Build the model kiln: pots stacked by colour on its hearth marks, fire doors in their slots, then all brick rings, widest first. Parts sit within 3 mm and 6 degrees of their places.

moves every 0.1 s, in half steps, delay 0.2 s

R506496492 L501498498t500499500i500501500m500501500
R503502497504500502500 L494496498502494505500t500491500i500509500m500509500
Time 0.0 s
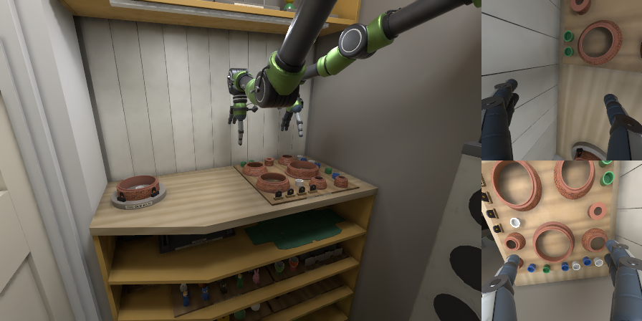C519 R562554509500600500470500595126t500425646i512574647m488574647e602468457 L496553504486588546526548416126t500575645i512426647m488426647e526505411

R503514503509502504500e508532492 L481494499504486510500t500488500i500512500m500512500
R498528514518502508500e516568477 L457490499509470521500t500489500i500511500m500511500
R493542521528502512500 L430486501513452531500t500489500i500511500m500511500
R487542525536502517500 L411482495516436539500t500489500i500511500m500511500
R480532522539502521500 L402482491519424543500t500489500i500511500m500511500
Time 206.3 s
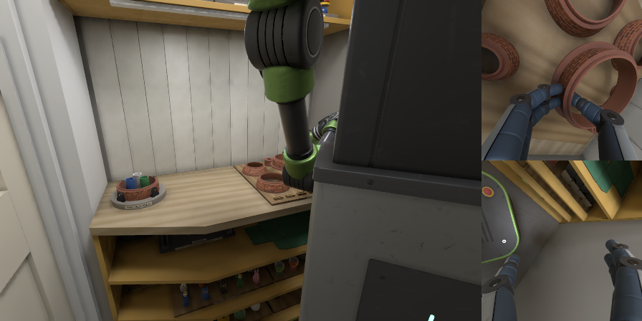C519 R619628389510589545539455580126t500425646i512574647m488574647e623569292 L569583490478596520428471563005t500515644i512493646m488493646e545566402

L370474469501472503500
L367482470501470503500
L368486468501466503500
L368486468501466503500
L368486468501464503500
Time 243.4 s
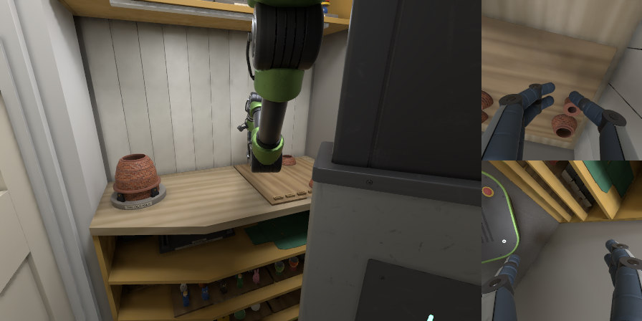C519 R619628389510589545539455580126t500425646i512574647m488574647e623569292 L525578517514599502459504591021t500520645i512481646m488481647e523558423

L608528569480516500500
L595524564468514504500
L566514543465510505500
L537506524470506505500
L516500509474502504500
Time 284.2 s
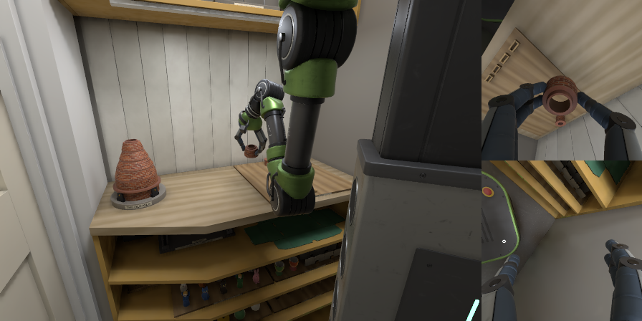C519 R635628393510589545539455580126t500425646i512574647m488574647e639569296 L505560459502597524409492541043t500529644i512470646m488468647e532574387

L373458488503480512500
L373460488502482512500
L372460489502484512500
L370458489500486511500
L371458487497486512500t500476493i500522494m500523493
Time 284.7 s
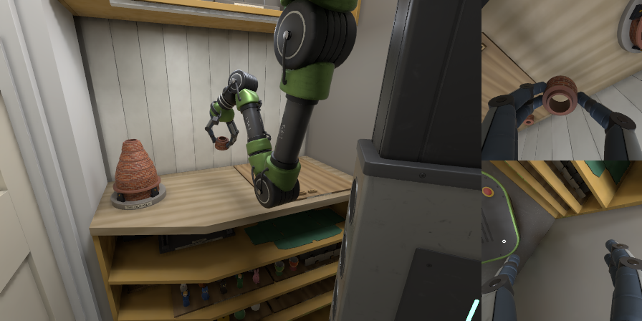C519 R635628393510589545539455580126t500425646i512574647m488574647e639569296 L477552457492596526405485527043t500529644i512470646m488468647e522571396

L374458486495488511500
L374458486494490508500
L373458488493492506500
L373458488492492503500
L373458488491490501500
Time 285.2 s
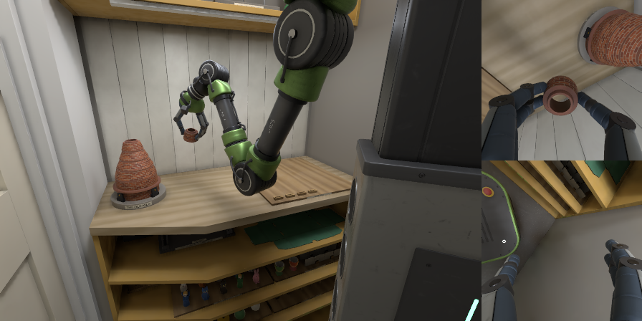C519 R635628393510589545539455580126t500425646i512574647m488574647e639569296 L449543455484596522404479519043t500530645i512470646m488469646e505564405

L373456488490490498500
L371458487487490495500
L371462487487488490500
L381478489485488485500
L400500490483490480500
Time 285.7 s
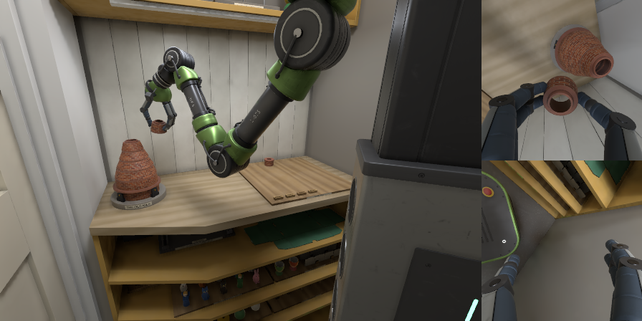C519 R634628393510589545539455580126t500425646i512574647m488574647e639569296 L417534452485598511402484513043t500530645i512470646m488469646e485550412

L429520494485492479500
L460528496488496482500
L486524498492498488500
hold
hold
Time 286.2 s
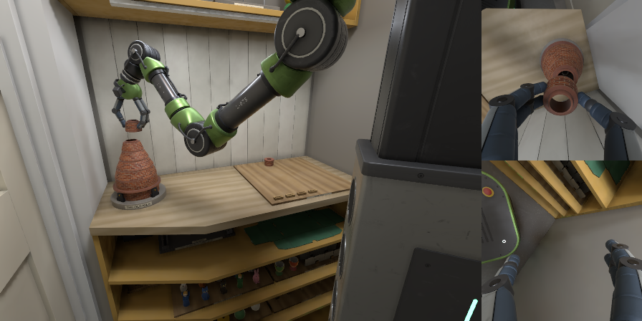C519 R634628393510589545539455580126t500425646i512574647m488574647e639569296 L403537451499600501400499509043t500530645i512470646m488469646e474539414

hold
hold
L501498498
hold
hold
L503496497
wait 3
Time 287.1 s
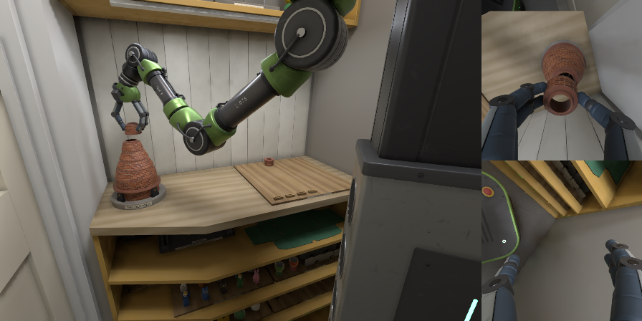C519 R634628393510589545539455580126t500425646i512574647m488574647e639569296 L403538451500600500400500509043t500530645i512470646m488469646e474539414

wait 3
L497506492
L490514487498500499500
L489522485
L490522487498500499500
L496522490
L498518495
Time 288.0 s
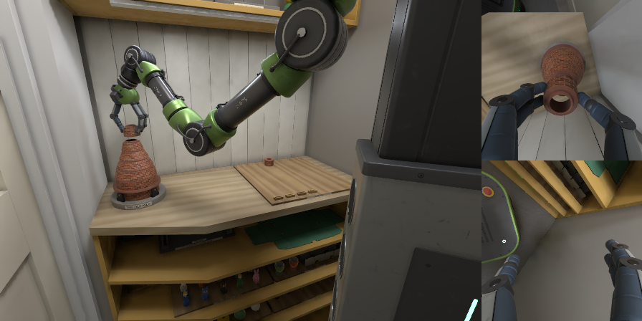C519 R634628393510589545539455580126t500425646i512574647m488574647e639569296 L401541449501600499400501509043t500530645i512470646m488469646e474540412

L502516496
L501512498
hold
hold
hold
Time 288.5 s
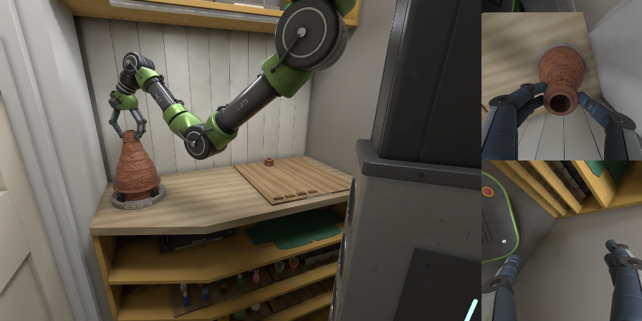C519 R634628393510589545539455580126t500425646i512574647m488574647e639569296 L401545449501600498400501509043t500530645i512470646m488469646e476542411

Lt500481495i500516496m500517496
Lt500494499i500506499m500506499
Lt500501500i500499500m500499500
Lt500502500i500498500m500498500
Lt500503500i500497500m500497500
Lt500503500i500496500m500496500
Lt500509500i500491500m500492500
Lt500507500i500493500m500494500
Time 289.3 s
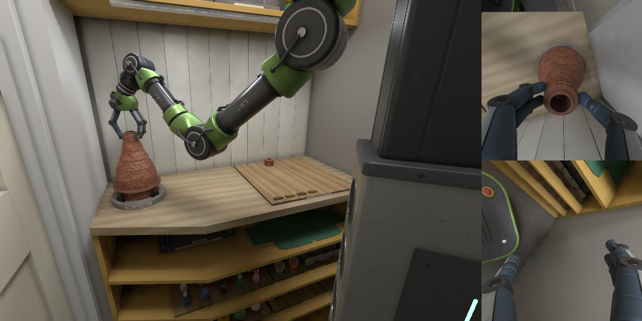C519 R634628393510589545539455580126t500425646i512574647m488574647e639569296 L400545449501600498400501509049t500534645i512468647m488466646e475542411

hold
hold
L503496499
L503484499
L503470499
L502454496
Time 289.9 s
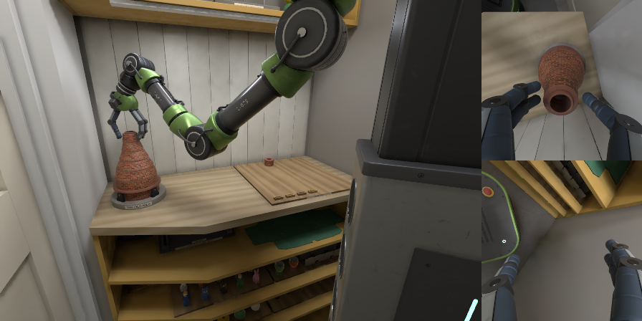C519 R634628393510589545539455580126t500425646i512574647m488574647e639569296 L401545449501600498400501509063t500541645i512460647m488460646e475542412

L503444497
L517436507
L535436519
L566462539
L592492554
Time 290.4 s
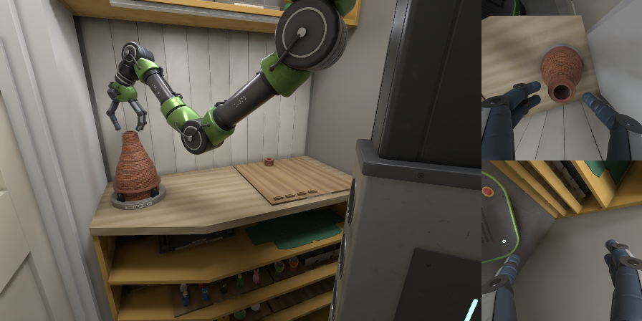C519 R634628393510589545539455580126t500425646i512574647m488574647e639569296 L402535450501600499400501509063t500541645i512460647m488460646e473536415

L608524563
L613538567
L612546564
L612546564
L612546564
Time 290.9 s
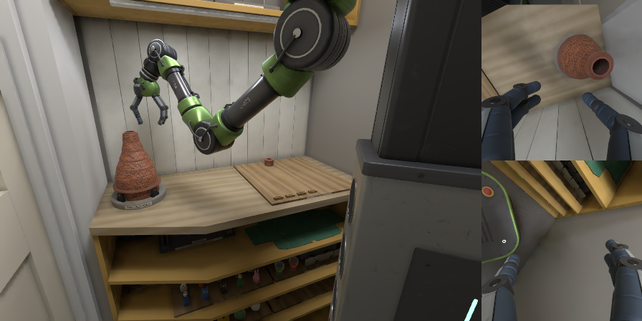C519 R635628393510589545539455580126t500425646i512574647m488574647e639569296 L422536462500600498400500509063t500541645i512460647m488460646e485543422

L612546564
L612548564
L610548564
L610548564
L612546564
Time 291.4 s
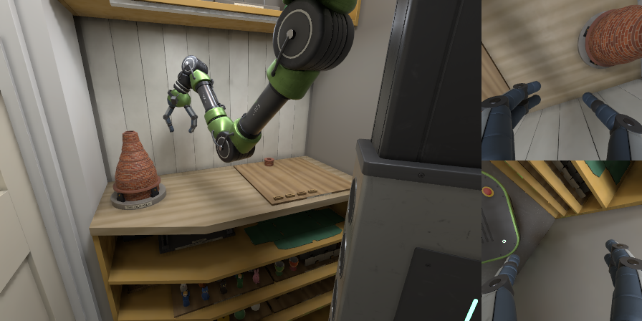C519 R635628393510589545539455580126t500425646i512574647m488574647e639569296 L446547477500600498400500509063t500541645i512460647m488460646e501551425

L612546564502500501500
L612546564
L609548566
L609546566
L612546564
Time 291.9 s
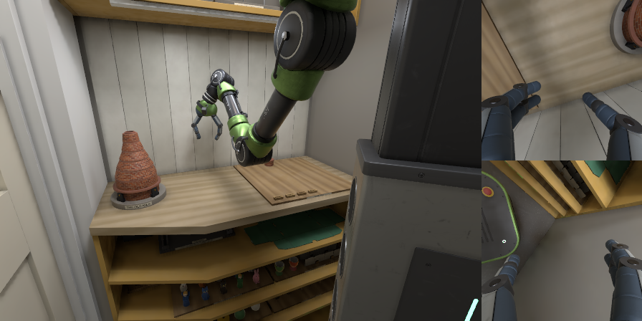C519 R635628393510589545539455580126t500425646i512574647m488574647e639569296 L470557491500600499400500509063t500541645i512460647m488460646e515555428

L612546564
L612548564
L610546564503500499500
L610546564
L612546564
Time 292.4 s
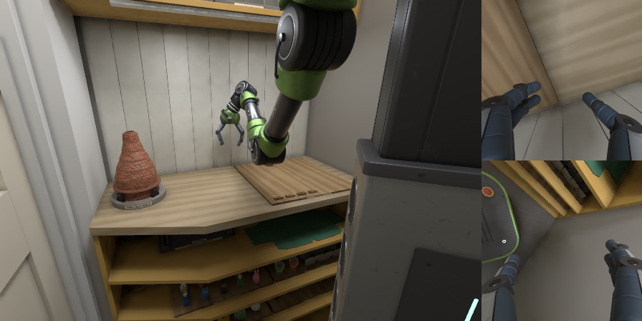C519 R635628393510589545539455580126t500425646i512574647m488574647e639569296 L494568506500600499400500508063t500541645i512460647m488460646e527554432

L612546564
L612546564
L609546566
L608546563
L601542558
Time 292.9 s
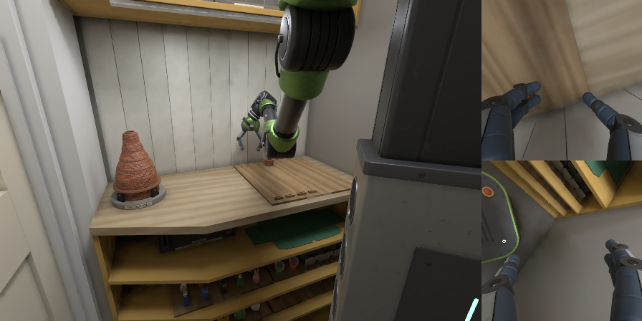C519 R635628393510589545539455580126t500425646i512574647m488574647e639569296 L521580522500600499400500508063t500541645i512460647m488460646e537549438

L591536551
L570526540
L547518526
L525508513
hold
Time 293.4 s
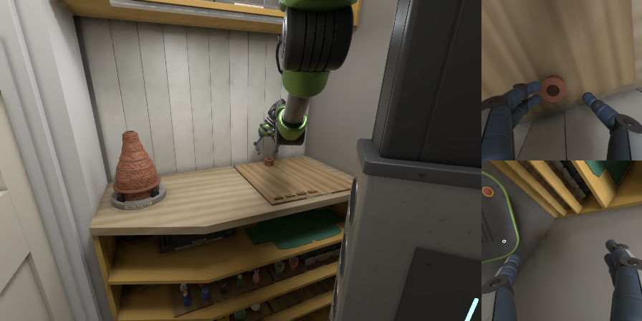C519 R635628393510589545539455580126t500425646i512574647m488574647e639569296 L539588533500600499400500508063t500541645i512460647m488460646e546539446

L503498499502500501500
hold
hold
hold
hold
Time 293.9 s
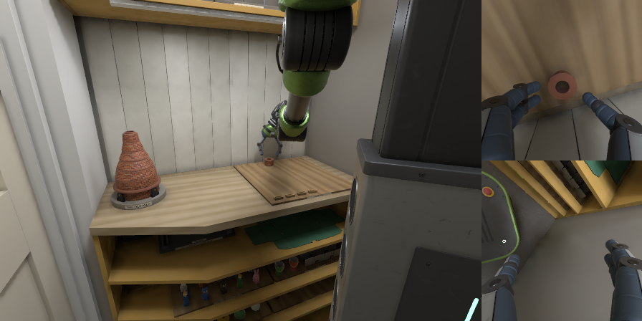C519 R635628393510589545539455580126t500425646i512574647m488574647e639569296 L540588534500600500400500509063t500541645i512460647m488460646e546539447

hold
L497516497
L496532494
L496544494
L497542497
L499534497
L499524497
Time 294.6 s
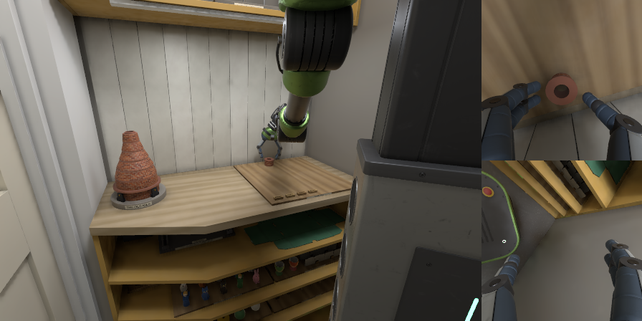C519 R635628393510589545539455580126t500425646i512574647m488574647e639569296 L540594534500600500400500508063t500541645i512460647m488460646e546540446

L499514497
hold
L501500498
hold
hold
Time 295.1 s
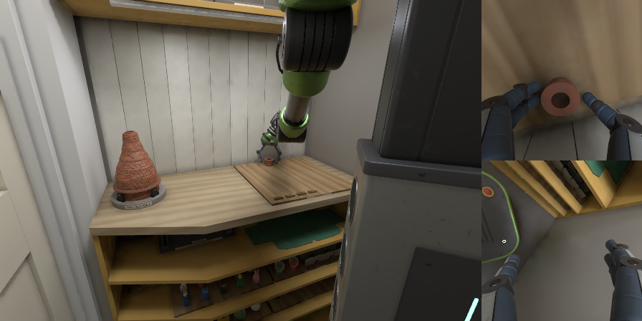C519 R635628393510589545539455580126t500425646i512574647m488574647e639569296 L540599534500600500400500509063t500541645i512460647m488460646e546540446

Lt500495500i500505500m500505500
hold
Lt500495500i500505500m500505500
Lt500495500i500505500m500505500
Lt500495500i500505500m500505500
Lt500495500i500505500m500505500
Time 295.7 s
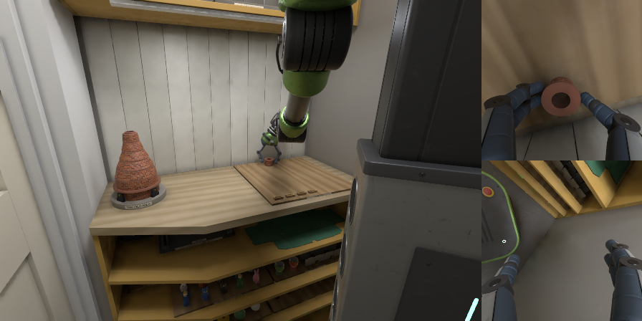C519 R635628393510589545539455580126t500425646i512574647m488574647e639569296 L540599534500600500400500509053t500535645i512465647m488465647e546540446

Lt500495500i500505500m500505500
Lt500495500i500505500m500505500
Lt500495500i500505500m500505500
Li500503499m500503499
Lt500487496i500510497m500510497
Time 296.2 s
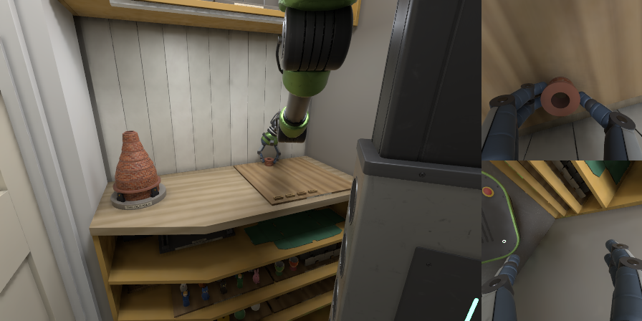C519 R635628393510589545539455580126t500425646i512574647m488574647e639569296 L540599534500600500400500509042t500530646i512471647m488471647e546540446

Lt500478492i500517495m500517495
L499490497t500475490i500520494m500520494
L499476497t500476491i500521494m500521494
L487458490
L466442477
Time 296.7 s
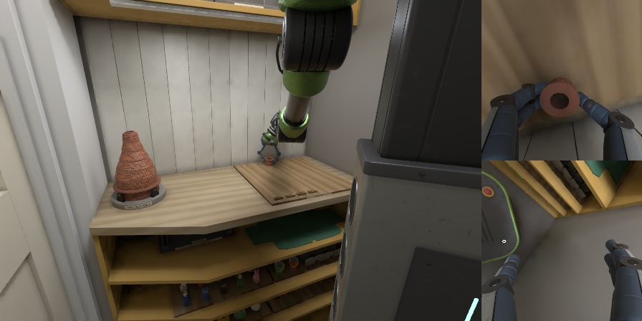C519 R635628393510589545539455580126t500425646i512574647m488574647e639569296 L540597534500600500400500508037t500526644i512472646m488472646e546540446

L439436459
L417436445
L401440437
L395444434
L393446433
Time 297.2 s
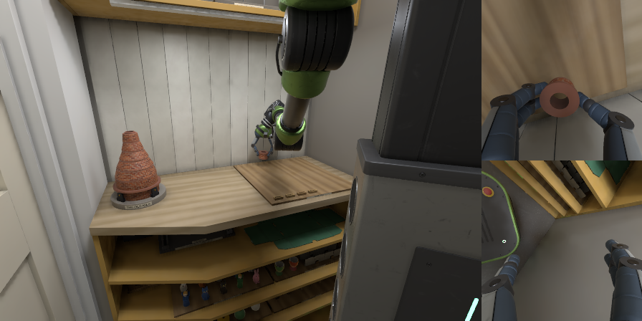C519 R635628393510589545539455580126t500425646i512574647m488574647e639569296 L526585526500600501400500509037t500526644i512472646m488472646e540548439

L393446433
L392444433
L392444433
L392446431
L393446433
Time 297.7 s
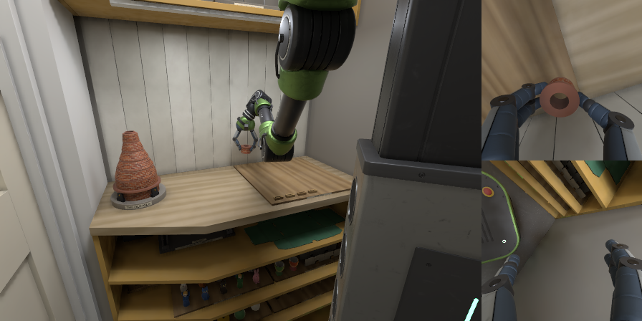C519 R635628393510589545539455580126t500425646i512574647m488574647e639569296 L503573512500600501400500509037t500526644i512472646m488472646e529554432

L393446433
L393444433
L394444432
L394444432
L394444432
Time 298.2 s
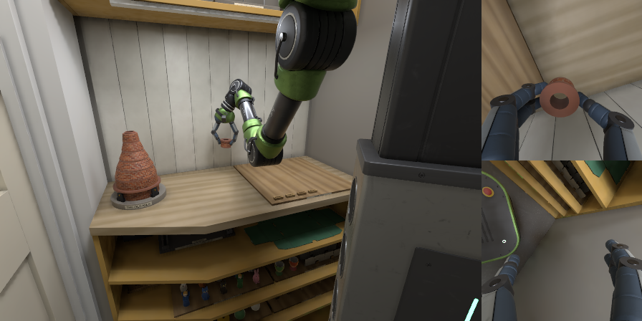C519 R635628393510589545539455580126t500425646i512574647m488574647e639569296 L479562497500600500400500509037t500526644i512472646m488472646e518555428

L393444433
L393444433
L393444433
L394444432
L394444432
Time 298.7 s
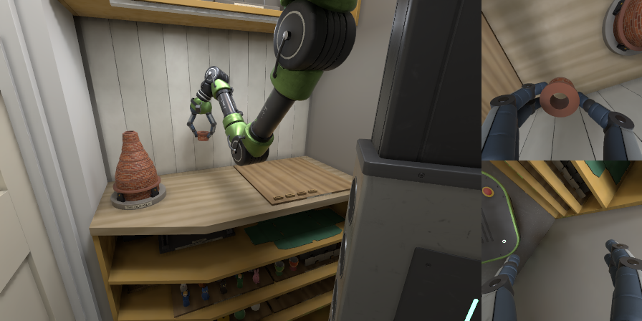C519 R634628393510589545539455580126t500425646i512574647m488574647e639569296 L455550483500600500400500509037t500526644i512472646m488472646e505552426

L392444431
L392444433
L393444433
L394444432t500478493
L394444432
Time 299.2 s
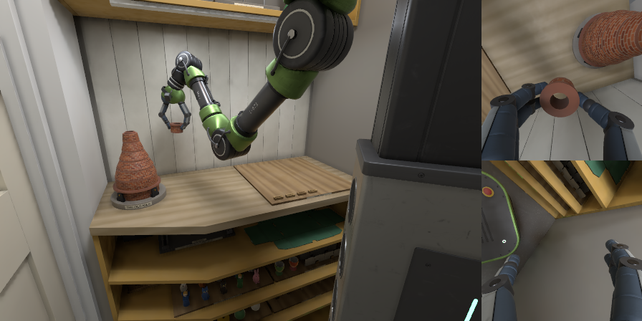C519 R634628393510589545539455580126t500425646i512574647m488574647e639569296 L429537468500600500400500509037t500526644i512472646m488472646e490545424

L394444432
L397452435
L406464439
L425482451
L453502467
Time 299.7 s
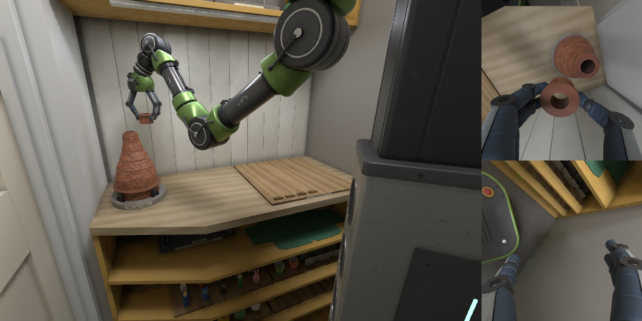C519 R634628393510589545539455580126t500425646i512574647m488574647e639569296 L409528456500600500400500509037t500527644i512472646m488472646e474535419

L477512484
L492512492
hold
hold
hold
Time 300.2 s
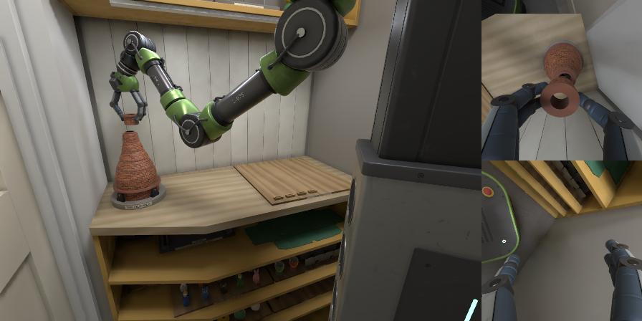C519 R635628393510589545539455580126t500425646i512574647m488574647e639569296 L402530452500600500400500509037t500527644i512472646m488472646e471534416

hold
hold
L503496497
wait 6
L496506490500500496500
L491514485499500493500
L488522482498500490500
L491522485
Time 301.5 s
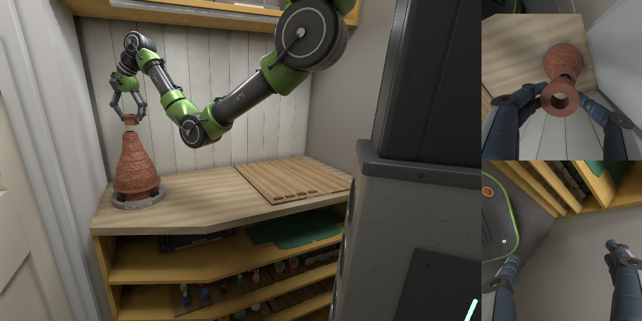C519 R635628393510589545539455580126t500425646i512574647m488574647e639569296 L402531450502600500400502509037t500527644i512472646m488472646e471534415

L496522490
L500520496
L501516498
L501512498500500500500
hold
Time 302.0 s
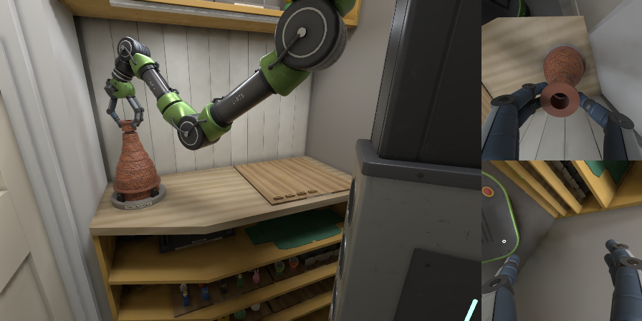C519 R634628393510589545539455580126t500425646i512574647m488574647e639569296 L400536449505600499400505509037t500527644i512472646m488472646e471536413

hold
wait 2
Lt500488497i500511497m500511497
Lt500499500i500501500m500501500
Lt500501500i500499500m500499500
Lt500502500i500497500m500497500
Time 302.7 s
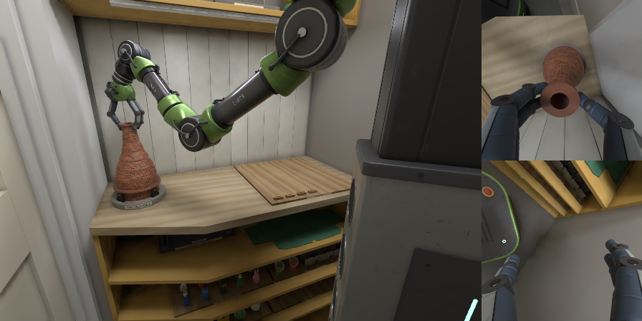C519 R634628393510589545539455580126t500425646i512574647m488574647e639569296 L400537449505600499400505509038t500527645i512472646m488472646e471536413

Lt500503500i500496500m500496500
Lt500508500i500492500m500492500
Lt500510500i500491500m500491500
Li500493500m500494500
Lt500505501
Li500499500
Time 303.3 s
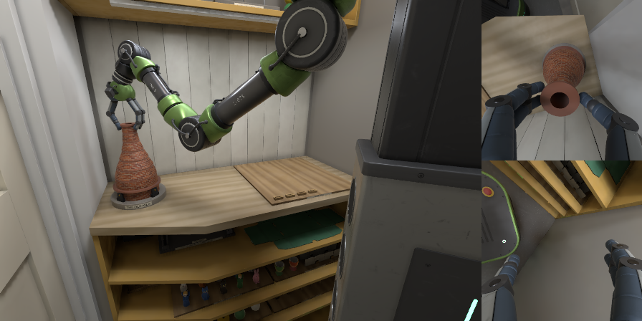C519 R634628393510589545539455580126t500425646i512574647m488574647e639569296 L400537449505600499400505509057t500537645i512463647m488463646e471536413

L501492498
L502480496
L502468496
L502456496
L511444500
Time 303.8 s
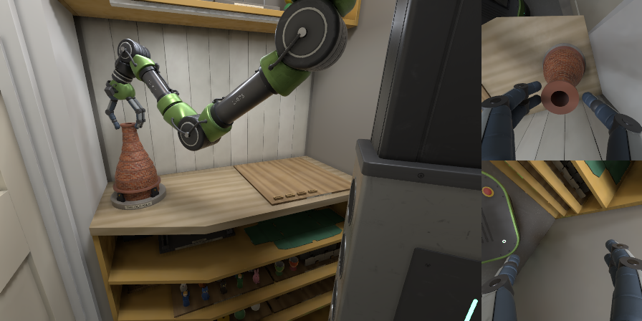C519 R634628393510589545539455580126t500425646i512574647m488574647e639569296 L400535449505600499400505509062t500540646i512461647m488462646e470535414

L529432504502502501500
L557438509506506507500
L589456516512514518500
L611482519518518525500
L624502520522522529500
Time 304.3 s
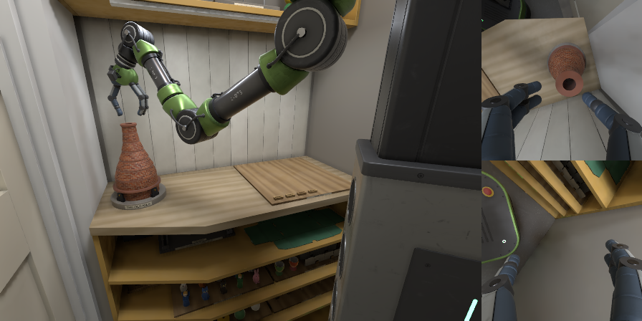C519 R634628393510589545539455580126t500425646i512574647m488574647e639569296 L408523450500600502401500512062t500540646i512461647m488462646e471533417

L624512520524524530500
L622518519524524530500
L616518518524522525500
L609518515521520522500
L590514512515516515500
